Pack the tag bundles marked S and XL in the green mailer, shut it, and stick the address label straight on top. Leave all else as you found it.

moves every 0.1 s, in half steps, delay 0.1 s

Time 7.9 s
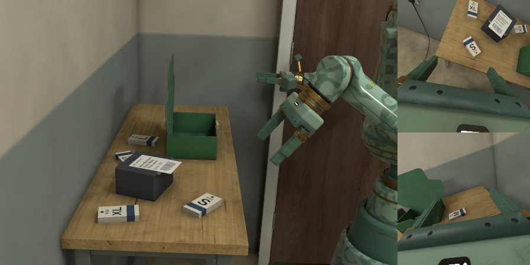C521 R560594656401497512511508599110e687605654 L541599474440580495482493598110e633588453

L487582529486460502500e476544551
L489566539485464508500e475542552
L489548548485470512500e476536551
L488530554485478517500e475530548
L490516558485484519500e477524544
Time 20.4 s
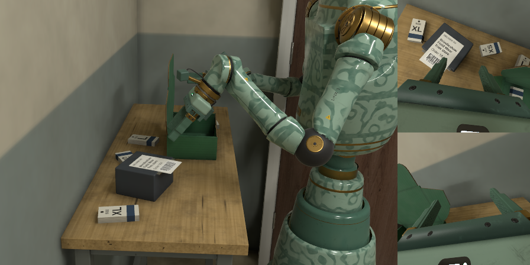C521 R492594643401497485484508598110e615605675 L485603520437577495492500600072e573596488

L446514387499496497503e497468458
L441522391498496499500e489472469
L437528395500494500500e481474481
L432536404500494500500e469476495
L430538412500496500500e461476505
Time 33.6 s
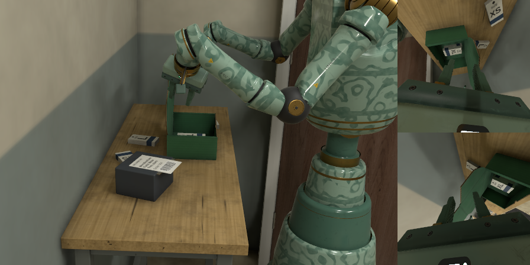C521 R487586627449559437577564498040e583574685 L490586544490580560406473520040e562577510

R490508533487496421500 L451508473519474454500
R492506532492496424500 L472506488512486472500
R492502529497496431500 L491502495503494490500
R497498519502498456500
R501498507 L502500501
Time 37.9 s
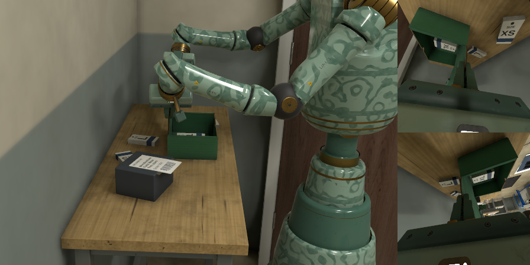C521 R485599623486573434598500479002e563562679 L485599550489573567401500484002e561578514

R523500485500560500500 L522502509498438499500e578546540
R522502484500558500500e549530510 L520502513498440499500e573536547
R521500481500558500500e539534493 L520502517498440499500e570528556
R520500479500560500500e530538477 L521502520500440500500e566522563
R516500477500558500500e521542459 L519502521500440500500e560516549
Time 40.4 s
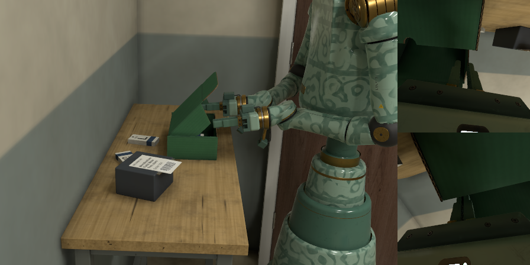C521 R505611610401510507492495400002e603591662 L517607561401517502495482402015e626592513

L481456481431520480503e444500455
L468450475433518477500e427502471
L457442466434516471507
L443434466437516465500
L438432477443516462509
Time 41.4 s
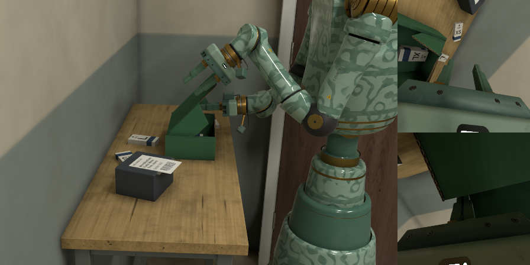C521 R505611610401510508492495400002e603591662 L498579560425566499436428474042e582590526

L501490532493512492500e460482495
Le465488455
L504502509497502496507e466486465
L515500550491512486500e475482527
L523498582486520479500
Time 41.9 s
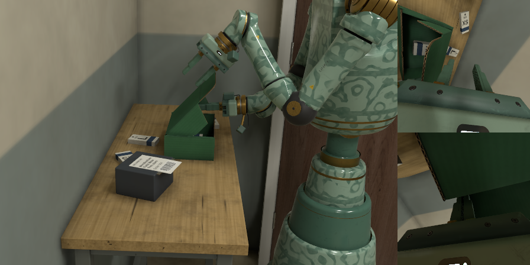C521 R505611609401510508492495400002e603591662 L498577570433574502426433490042e571584528

L524498575488518480500
L519500550492512485500
L511502522
hold
L502500501500500500500
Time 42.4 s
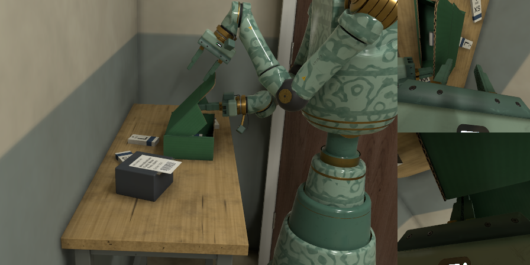C521 R505611610401510508492496400002e603591662 L503577585444583503417444505049e570580544

hold
L503502499
L508514493
L514526489500498500500
L520534492499498502500
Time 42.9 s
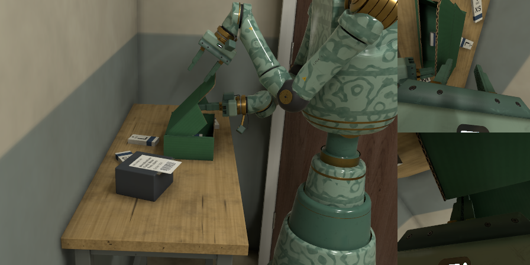C521 R505611610401510508492496400002e603591662 L504578585444583503417444505049e571581543

L521538498501500503500
L514548498501500503500
L504554497
L497554496498500504500
L494550499e491502452
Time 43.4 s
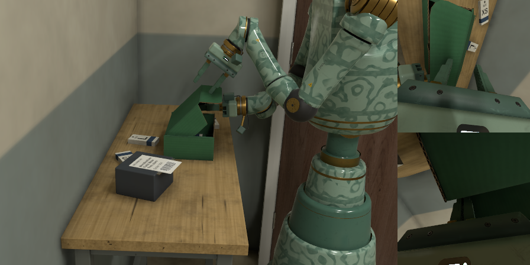C521 R505611610401509508492496400002e603591662 L508588584443582503418443504049e574585535

L487544500500500504500e485496459
R500496500 L480538499
L483522498
L494500499499500502500
L509474500500500504500
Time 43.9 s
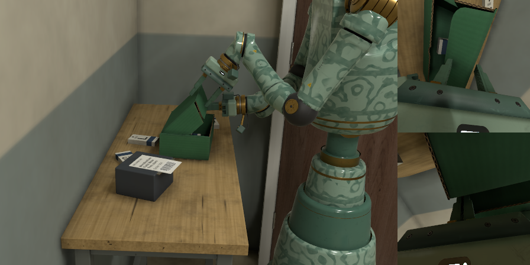C521 R504611610401510509491496401003e603591661 L505597584441580503420440504050e571585527

R505500498497496501513 L518458500
L516460499
R512500499 L509472500
R536498496502500501500 L504488500499500502500
R557494494511498497500
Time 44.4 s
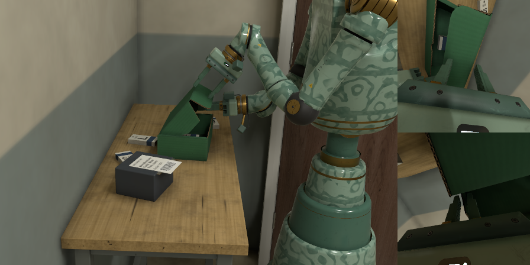C521 R506611610401510507492495400016e604591662 L508590584439579503421439504049e574585531

R562486498531492484500
R552482504548486473500e517490540 L500498500
R531482509559482468500e493486544
R512480511568476465500
R503478513568472465500
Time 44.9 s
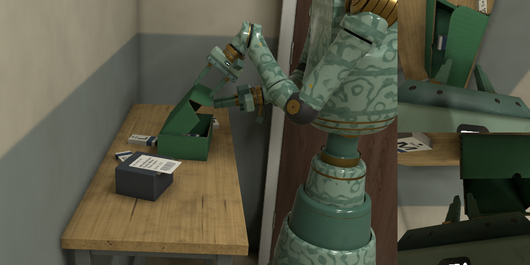C521 R519607610403524504502527404016e609590670 L508589584439579503421438504049e574586531

R497478514566470469500
R489478517567466470500e443476531
R481476519567464471497e433472529
R471474521567462474500e429468524
R462476521565460475500
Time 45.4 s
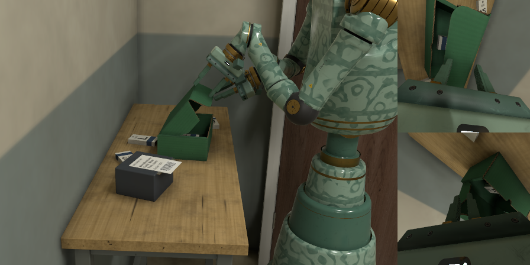C521 R517601614413550501540571442013e597584678 L508589584439579503421438504049e574585531

R452476518562456476500
R445478514559452477496
R442484508555448477500
R442488499551444475500
R445494489545438474500
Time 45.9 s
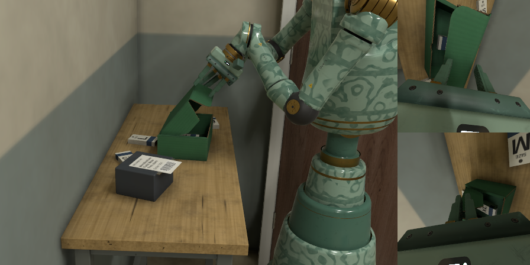C521 R504596619425566500566574509007e577572683 L508589584439579503421439504049e574585531

R447498481538436475500
R449504476533434474500
R451508468530430477497
R452516457524426479500
R454526445521424481500
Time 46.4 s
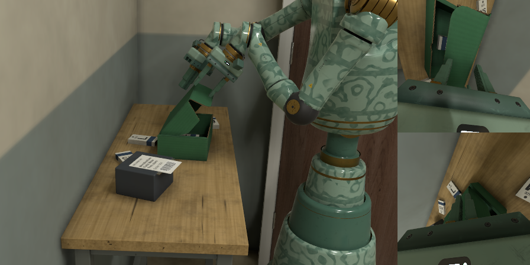C521 R489596614446583489556546569006e559557680 L508589584439579503421439504049e574585531

R456536432515422488500
R458548420512422490500
R462558413508424493500
R468558414505434496500
R477548432504450497500
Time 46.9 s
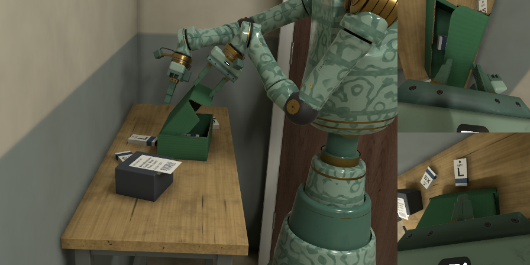C521 R477607595471592472500529596000e547552659 L508589584439579503421439504049e574585531

R486534452503466499500
R497520476502482501500
hold
R502502501
hold
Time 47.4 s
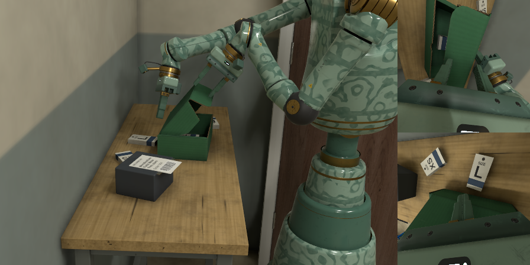C521 R474614585481593468474527593000e544551642 L508589584439579503421439504049e574585531

R499506497500502500500 L498502499500502500495
R496526491500504500500 L493506496500504500500
R492540485500506500500 L488508496500506500495
R497540485500506500500 L485510494500508500500
R504530488500506500500 L488514494500506500504
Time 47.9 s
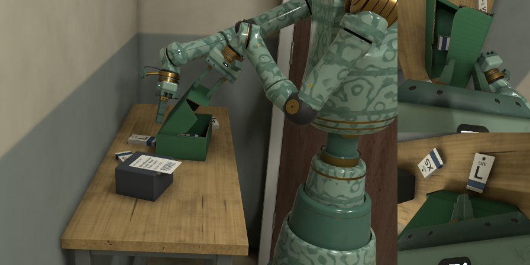C521 R473619583480593468476527593000e545551637 L507590584439579504421439506039e572585529

R506518497 L497522496500504500500
R505510498 L503528499
L504532500
L500540500500500500497
L491546500
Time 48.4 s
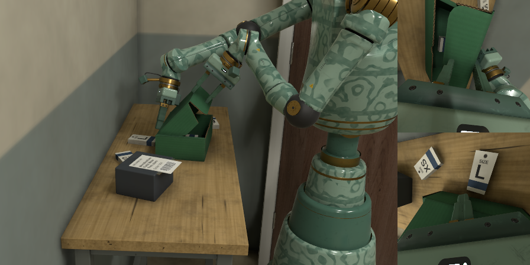C521 R473622582479592468479527594000e546552633 L507594583438578507422438508043e572585524

L487552500497500496495
L483558498
L480562499497498494500
R496502503500500500500 L495500502500500500500
L492494503
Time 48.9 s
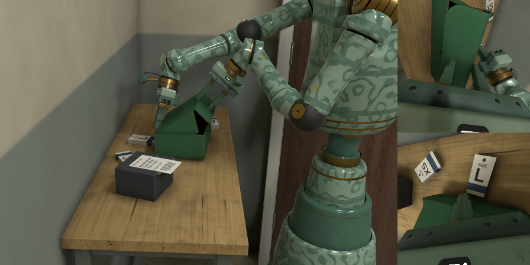C521 R471622582476592469480527594000e545551632 L509600583437577508423436508036e574586520

R501502503
hold
hold
hold
L493496496498498495514
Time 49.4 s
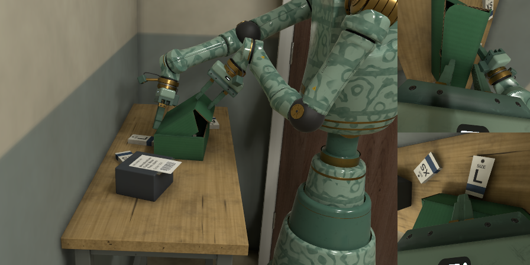C521 R471623583476592469480527594000e545552633 L509599584437577509424436509038e574586520

L490492493497498492523
L485492494
L485496499498498499500
L487506500
L488516501500500500494
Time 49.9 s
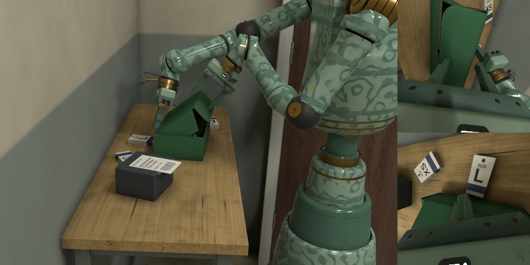C521 R471623583477592469480527594000e545552633 L506598583439579507421439509061e573586523

L486516502
L482514500499500502495
L482512500
L486514502499500502495
L495516502
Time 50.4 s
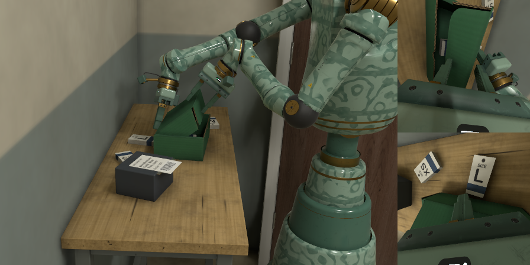C521 R471623583477592469480527594000e545552633 L502602583440579506421439509050e571584522

L504516500500500500495
L504512500
L502506501500500500497
hold
hold
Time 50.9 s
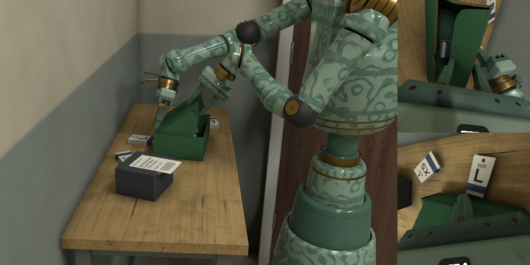C521 R471622583477592469480527594000e545552633 L502604583439579506421439509040e571584521

L506516497
L510528494500500500503
L511536492
L509536496499500497506
L511524497498500483500
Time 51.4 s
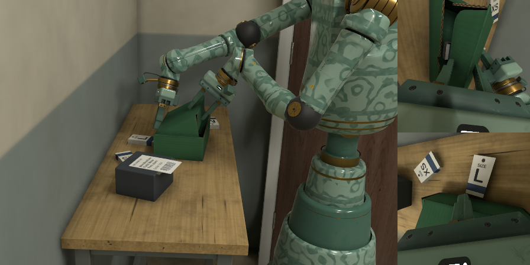C521 R471622583477592469480527594000e545552633 L504608582439579507422439509044e572585519

L513510497498500470513e492496525
L516504499497500467500
L518504500497500471512
L523514499497500480500
L521522498498500490504
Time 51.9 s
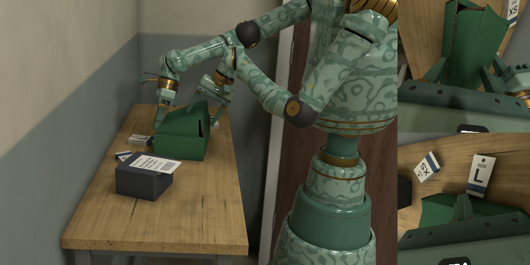C521 R471623583477592469480527594000e546552633 L507612582457590505410457510076e572585524

L520532497
L517536498
L512536499
L507530499
L503524499
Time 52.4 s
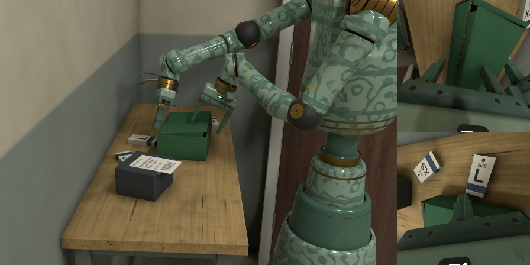C521 R471623583477592469480527594000e545552633 L511619581461592504409461510080e574586523

L503518499
L503510499
hold
hold
L514480498
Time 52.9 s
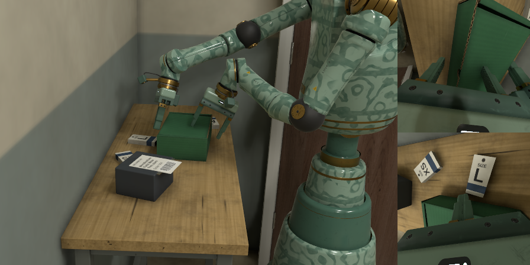C521 R471622583477592469480527594000e546552633 L511622581460592505409460510081e575587521

R499494502 L526450498
R497472505 L530426495500500500500
R498450512497500501500 L528426490502502505500
R507440522490498506500 L517438466503504511500
R521446533482496513500 L501456437504506518495
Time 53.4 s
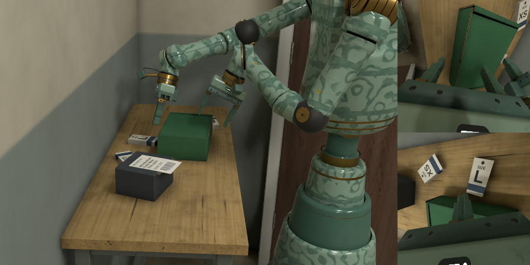C521 R471617584477592468479527594000e545551638 L517610580459591506409459511080e579589524

R543454547472492519500 L487478412506508523500
R565458558466490523500 L478492394509508527495
R567462557467492524500 L472504384508508529500
R557464547471494521500 L467508377509510531495
R536476530482494513500 L464512373508510533500
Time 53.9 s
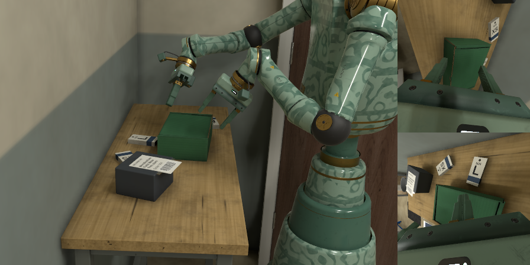C521 R482605596464577447468544584000e557560673 L514605557442580514421441513070e585585493

L464512373508510536495
R502500501 L466510374508510536500
L467508373508510533495
L471504377508510533500
L473502382508510533495
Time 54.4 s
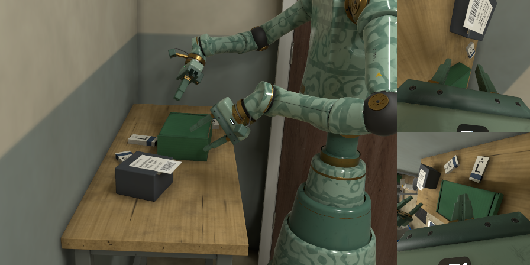C521 R486602600461570440464548580000e563562680 L504609523422558524444419515055e599564461

L479500401506508528500
L487498426505504521495
L493498456504502513500
L498498483502500505495
hold
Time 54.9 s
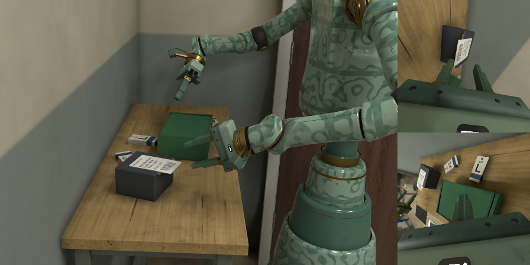C521 R486602600462570440464548580000e563562680 L500609500413539532464408513045e609560457

hold
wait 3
R500500500
hold
hold
L496516503
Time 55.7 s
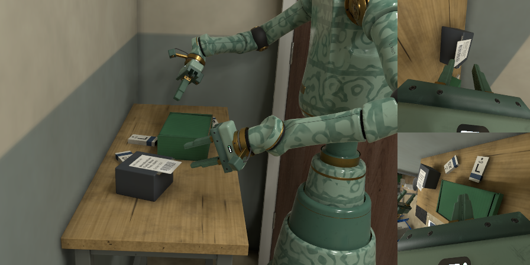C521 R486602600462570440464548580000e563562680 L499609499413538531464408513040e609560457

L489534503
L481534506
L476524508
L471514508
L470508509
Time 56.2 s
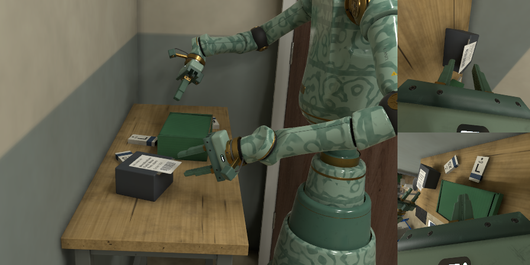C521 R486602600462570440464548580000e563562680 L495616501413538532464408513040e606565461

L472502510
L475500510500500500495
L486500506
R503500499 L496498503500500500495
hold
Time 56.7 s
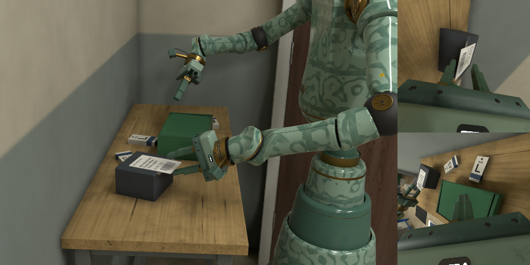C521 R486602600462570440464548580000e563562680 L489616503413538532464407513030e599566463

L500498500500500500495
hold
L500500500500500500495
hold
L503498499500500500495
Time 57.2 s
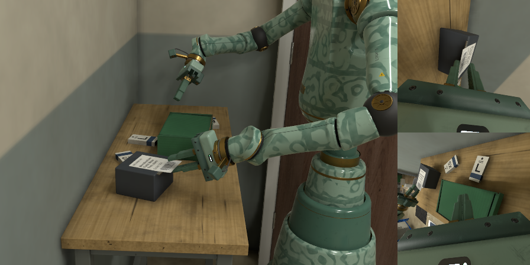C521 R487602600462570440464548580000e563562680 L489616503413538532464408513020e599566463

L500498500
L500500500500500500495
hold
L500498500500498500497
L500498500
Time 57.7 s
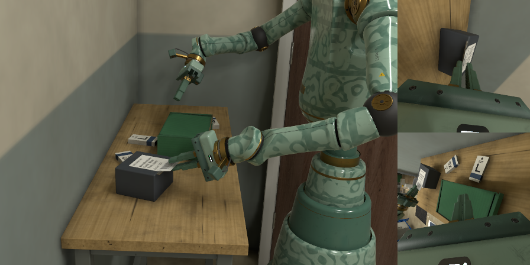C521 R487602600462570440464548580000e563562680 L489616503413538532464408513003e599566463

L502498501500500500497
L502500501
hold
hold
L504482500
